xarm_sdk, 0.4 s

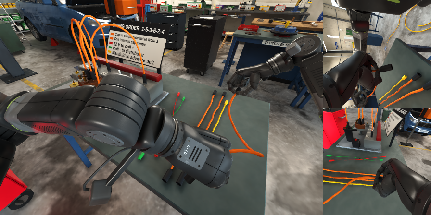R 605 -285 149, -30 35 -89, 75 67 2, 0, tips 18 38 108, 19 53 109, 7 45 62, -10 43 55, -22 42 50. L 317 -95 172, 48 -37 -80, 60 80 -1, 0, tips 18 -36 106, 19 -54 108, 7 -45 62, -10 -43 56, -22 -42 50. Base. Head 0 30. Camera 172 -2 447, 77 0 -64, 0 -100 0
right.set_servo_cartesian([605.0, -285.0, 148.8, 179.0, -27.3, 132.2])
right.set_gripper_position(0)
right.move_thumb(17.9, 37.9, 107.8)
right.move_index(19.1, 52.8, 109.4)
right.move_middle(6.6, 45.3, 62.3)
right.move_ring(-10.1, 43.4, 55.4)
right.move_little(-22.0, 41.9, 50.3)
left.set_servo_cartesian([317.3, -94.9, 171.5, -179.5, 37.0, 143.1])
left.set_gripper_position(0)
left.move_thumb(18.0, -36.4, 106.5)
left.move_index(18.8, -53.8, 108.4)
left.move_middle(6.7, -45.5, 62.3)
left.move_ring(-10.1, -43.2, 55.8)
left.move_little(-22.1, -41.9, 50.5)
base.move(0.0, 0.0, 0.0)
head.move(-0.1, 30.0)

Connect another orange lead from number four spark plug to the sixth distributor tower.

right.set_servo_cartesian([581.9, -254.4, 183.9, 179.9, -38.8, 103.9])
right.move_thumb(20.9, 58.9, 92.8)
right.move_index(23.2, 33.8, 94.4)
right.move_middle(6.6, 44.3, 64.1)
right.move_ring(-10.1, 42.4, 57.4)
right.move_little(-21.0, 41.7, 51.2)
left.set_servo_cartesian([360.5, -80.3, 244.9, -178.0, 49.9, 135.6])
left.set_gripper_position(4)
left.move_thumb(20.0, -54.4, 95.4)
left.move_index(22.8, -36.7, 96.4)
left.move_middle(6.7, -45.5, 62.4)
left.move_ring(-10.6, -42.7, 55.3)
left.move_little(-21.5, -41.5, 50.7)
base.move(0.1, 0.2, 0.0)
head.move(-0.2, 30.1)
